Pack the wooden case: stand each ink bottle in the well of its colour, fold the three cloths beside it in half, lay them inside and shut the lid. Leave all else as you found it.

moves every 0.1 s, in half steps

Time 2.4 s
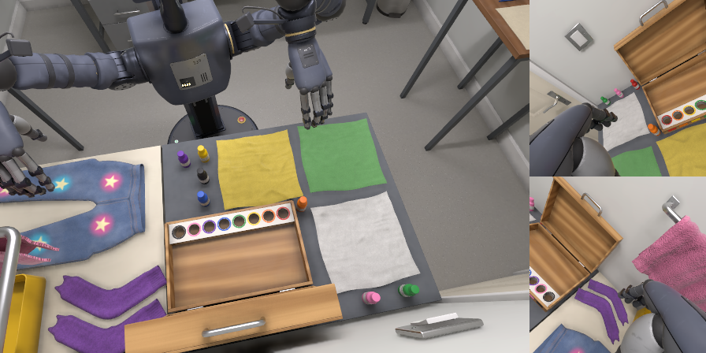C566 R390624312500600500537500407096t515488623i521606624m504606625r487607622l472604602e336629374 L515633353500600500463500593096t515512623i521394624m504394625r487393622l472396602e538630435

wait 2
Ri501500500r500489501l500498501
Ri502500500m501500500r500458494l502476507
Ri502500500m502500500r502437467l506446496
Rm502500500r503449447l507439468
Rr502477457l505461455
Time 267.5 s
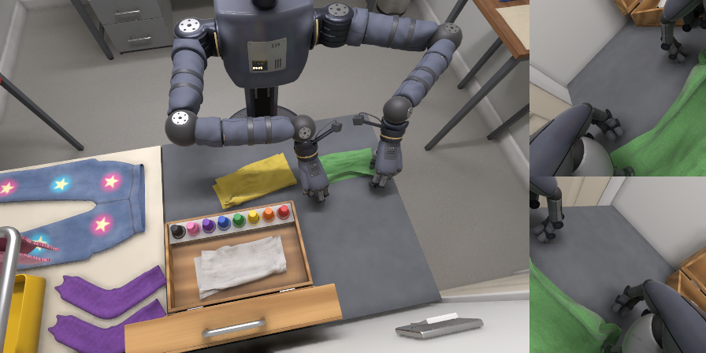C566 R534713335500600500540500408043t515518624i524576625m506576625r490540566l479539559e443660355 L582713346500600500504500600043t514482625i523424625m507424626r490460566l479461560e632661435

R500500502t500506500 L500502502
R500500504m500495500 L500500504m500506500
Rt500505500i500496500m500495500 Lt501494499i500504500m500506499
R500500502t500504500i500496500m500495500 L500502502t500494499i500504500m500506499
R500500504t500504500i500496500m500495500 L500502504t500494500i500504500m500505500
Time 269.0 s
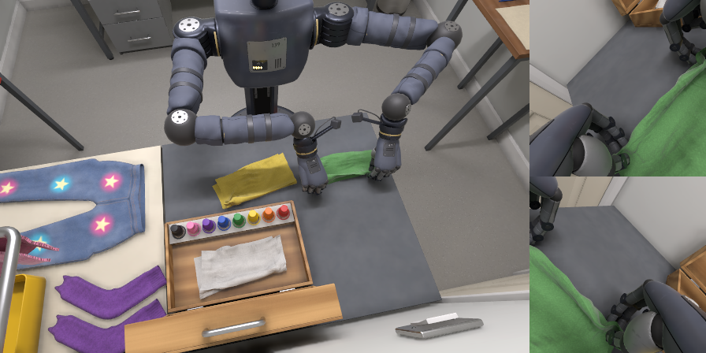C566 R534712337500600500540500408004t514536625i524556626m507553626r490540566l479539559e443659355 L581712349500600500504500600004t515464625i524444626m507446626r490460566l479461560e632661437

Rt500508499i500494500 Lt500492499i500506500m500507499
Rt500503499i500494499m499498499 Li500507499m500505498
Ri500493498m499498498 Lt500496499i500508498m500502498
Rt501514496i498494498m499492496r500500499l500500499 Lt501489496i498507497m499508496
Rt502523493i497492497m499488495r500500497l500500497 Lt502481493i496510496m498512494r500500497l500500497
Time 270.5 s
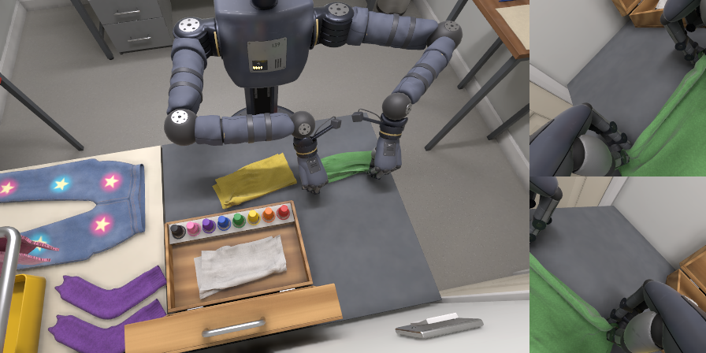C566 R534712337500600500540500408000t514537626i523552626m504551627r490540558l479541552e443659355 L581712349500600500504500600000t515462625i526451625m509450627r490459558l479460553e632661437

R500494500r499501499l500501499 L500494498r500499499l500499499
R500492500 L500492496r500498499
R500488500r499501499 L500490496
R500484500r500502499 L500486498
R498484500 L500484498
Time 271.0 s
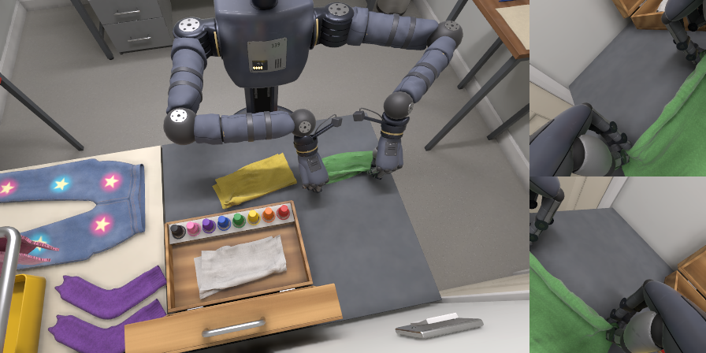C566 R534709337500600500540500408000t515537626i523552626m506552627r490542556l478542551e443658355 L581710348500600500504500600000t515462625i526451625m509449627r490457556l478458551e632660436

R498484500 L500482498
R500482500 L500482498
R500482500 L500484498
R500486500 L500486498
R500492500
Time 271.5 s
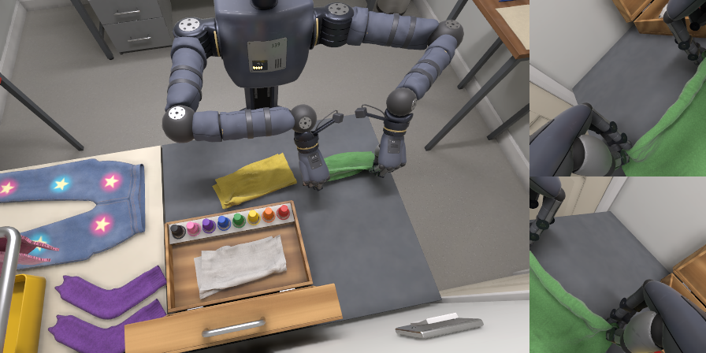C566 R534705337500600500540500408000t515537626i523552626m506552627r490543556l478542551e443656355 L582705347500600500504500600000t515462625i526451625m509449627r490457556l478458551e632659436

hold
L500500500
hold
L500498500
R500494502 L498492502
R498484504 L498484502
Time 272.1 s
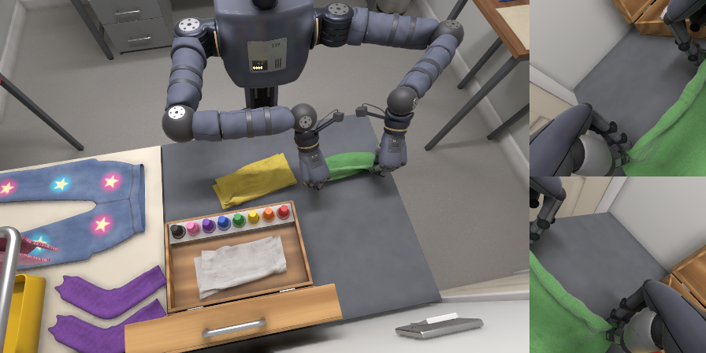C566 R534704337500600500540500408000t515537626i523552626m506552627r490543556l478542551e443655355 L582704347500600500504500600000t515462625i526451625m509449627r490457556l478458551e632659436

R497472506500498500500 L498472504
R497462508e494472503 L498460504500502500500
R495450507 L496450503
R493442507500498500500 L495444505
R491440505 L494440503
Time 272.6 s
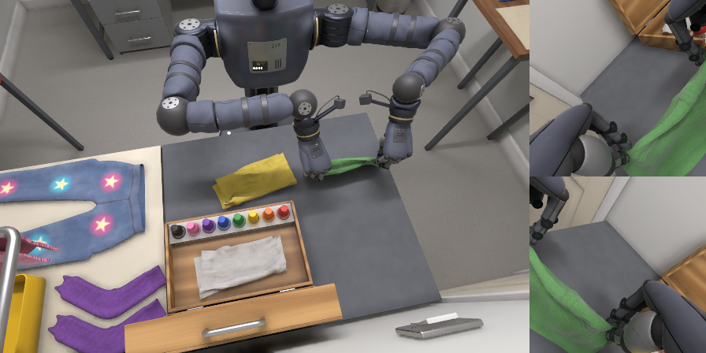C566 R533691339500600500541500409000t515537626i523552626m506552627r490543556l478542551e441649356 L581691348500600500505500600000t515462625i526451625m509449627r490457556l478458551e632657435

R490440503 L490440501500502500500
R488440499498500500500 L486440496498502500500e494474485
R483444494 L483444494
R475450489498500498500 L475450489498500500500
R470458482 L470458482
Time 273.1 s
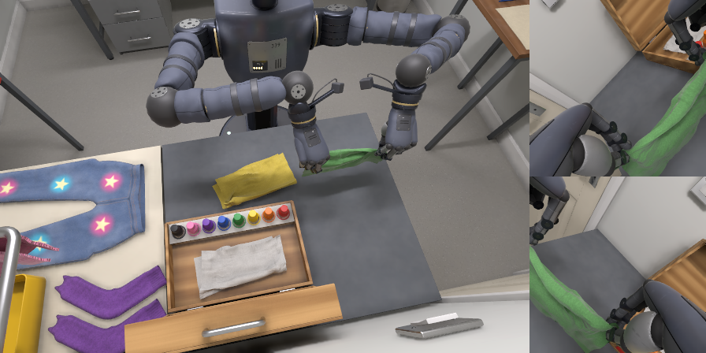C566 R528677338501600498541498409000t515537626i523552626m506552627r490543556l478542551e437642358 L576677347500600498506502600000t515462625i526451625m509449627r490457556l478458551e630651430

R463464473498500500500 L463466473498500500500
R458470467498500500500e459486507 L460472467
R456474464 L456474464498500502500
R454476464498500498500 L454476464496500502500
R454478466 L454478464
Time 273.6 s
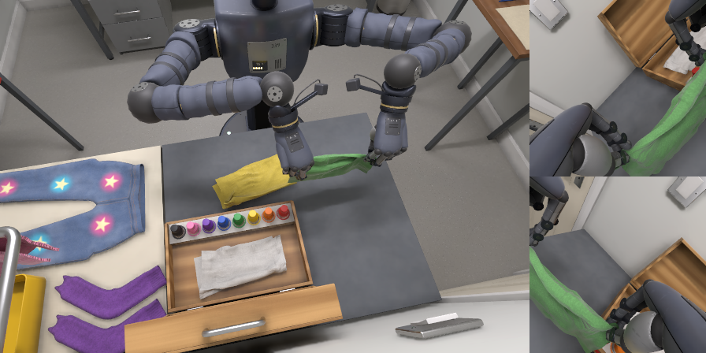C566 R518669330502600497541496409000t515537626i523552626m506552627r490543556l478542551e427640359 L565670338500600496506504600000t515462625i526451625m509449627r490457556l478458551e624646417

R454478464498500500500 L452480464498500500500
R452482464 L452482464498500500500e467476456
R450486464498500500500 L452486464
R450490464 L450492466496500500500
R450494464498500500500 L450498466
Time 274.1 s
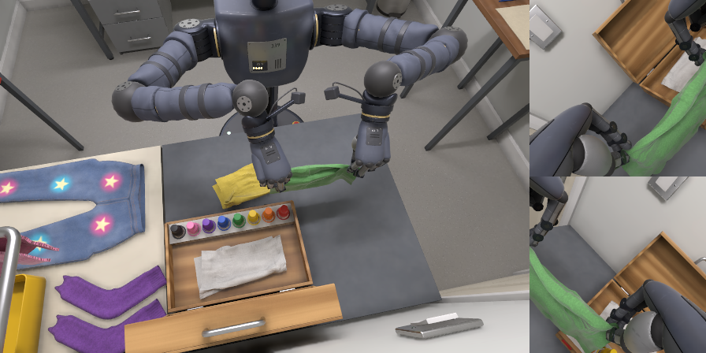C566 R503665319502600495541495409000t515537626i523552626m506552627r490543556l478542551e417641361 L551666328500600494506506600000t515462625i526451625m509450627r490457556l478458551e615641405

R450498466 L450500464
R448500466498500500500 L450500464
R446500463e464508512 L448502466
R448500464498500498500e466506512 L448502466498500500500
R448500466 L448500464
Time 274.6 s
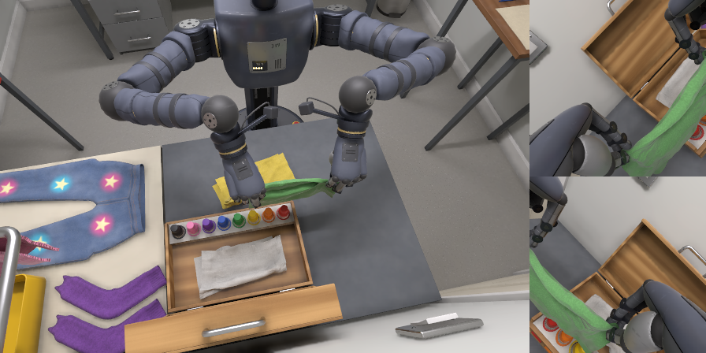C566 R489665309503600494541493409000t515537626i523552626m506552627r490543556l478542551e407644364 L537666318500600494506506600000t515462625i526451625m509450627r490457556l478458551e603638393

R448500466 L448500464498500502500
R448500464 L448500464498500502500e453490470
R448500464498500500500 L450500466
R448500466 L450500466498500500500
R448500466 L448500466
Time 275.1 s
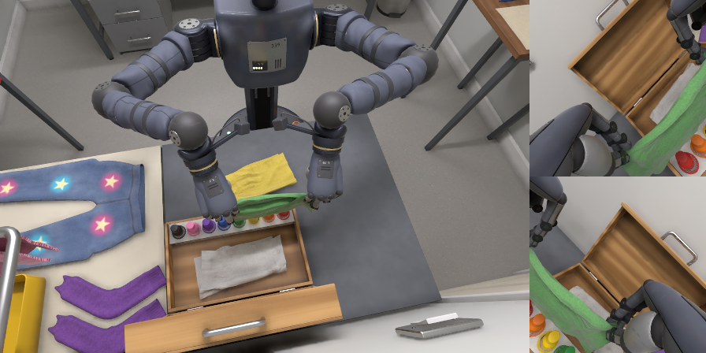C566 R474665299503600493541492409000t515537626i523552626m506552627r490543556l478542551e401647367 L523666308500600493506507600000t515462625i526451625m509450627r490457556l478458551e589637385

R450500466498500500500 L448502466498500500500
R448502466 L448504466
R447508469 L447508469498500500500
R447514475e478504514 L447512473
R448518480e476508515 L448518478e451502486
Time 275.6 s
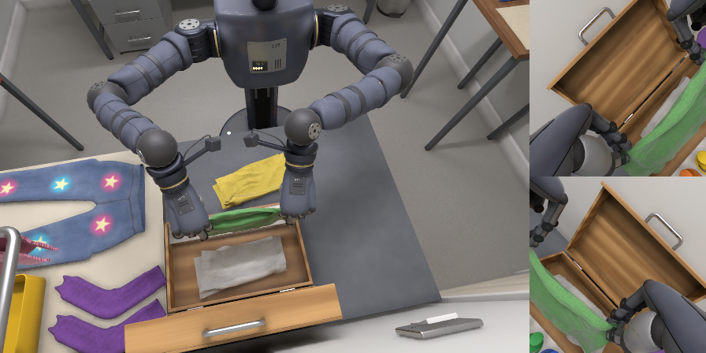C566 R460667291503600492541492409000t515537626i523552626m506552627r490543556l478542551e396649369 L508668299500600492506508599000t515462625i526451625m509450627r490457556l478458551e574638378

R450522484 L452522484
R457530487 L457526489
R467532492 L467532492
R476534495 L476534495498500502500
R484534498 L484534498
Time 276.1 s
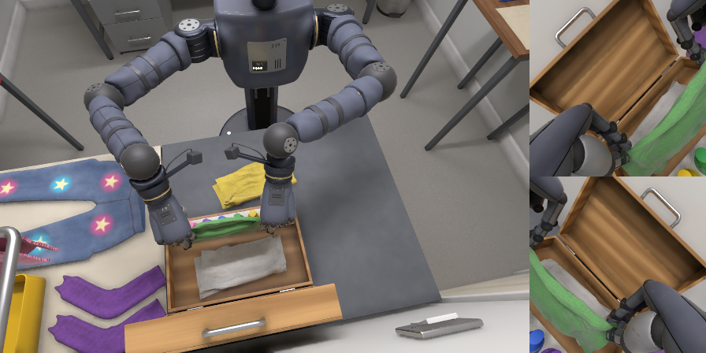C566 R450675288503600492541492409000t515537626i523552626m506552627r490543556l478542551e390654372 L498677297499600491506509599000t515462625i526451625m509450627r490457556l478458551e565641375

R492534503 L492534501
R496532503 L496532503
R498528504 L498528504
R500522504 L500522504
R502516502 L502516502
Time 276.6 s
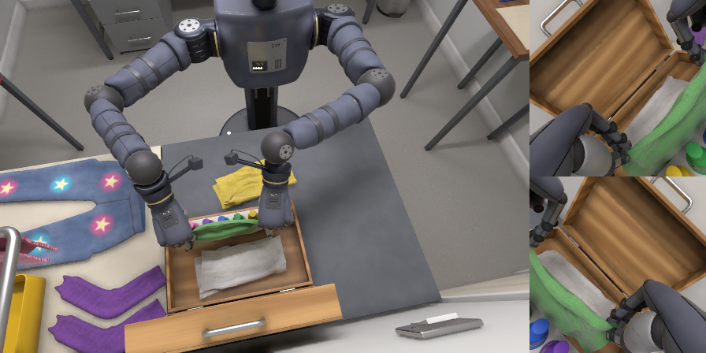C566 R449683289503600492541491409000t515537626i523552626m506552627r490543556l478542551e388658374 L497684297499600491506509599000t515462625i526451625m509450627r490457556l478458551e565645374

R500510502 L502508502
L500504502
hold
hold
hold
hold
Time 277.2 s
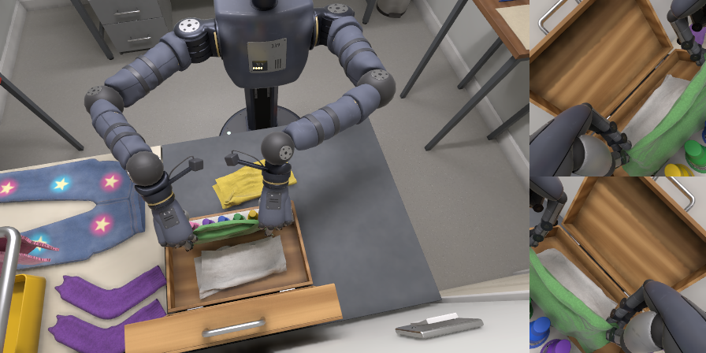C566 R449684289503600492541492409000t515537626i523552626m506552627r490543556l478542551e387659374 L497685298499600491506509599000t515462625i526451625m509450627r490457556l478458551e565645374

R500502496 L500502496
R503504490498500500500 L501504490
R504508484 L504508484498500500500
R504510480496500498500 L504510482
R505512478 L504512480498500500500e492500499
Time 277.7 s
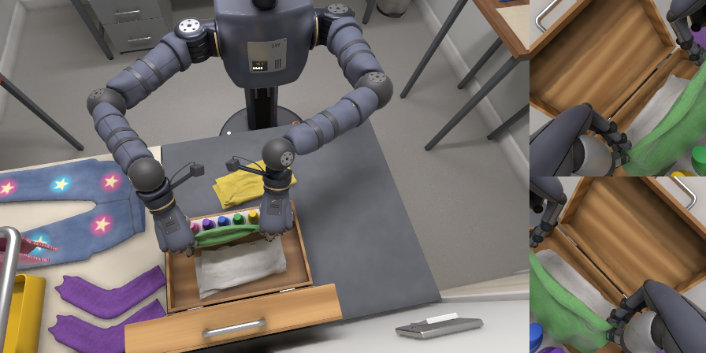C566 R450686285504599490541489410000t515537626i523552626m506552627r490543556l478542551e389659373 L498687294499600490506510599000t515462625i526451625m509449627r490457556l478458551e564647373

R503510478 L505510478496500500500e494502499
R504510480498500500500 L505510478
R504510480496500500500 L504510480
R505512478 L504510480498500502500
R503512478496500498500e511500491 L504510480496500502500
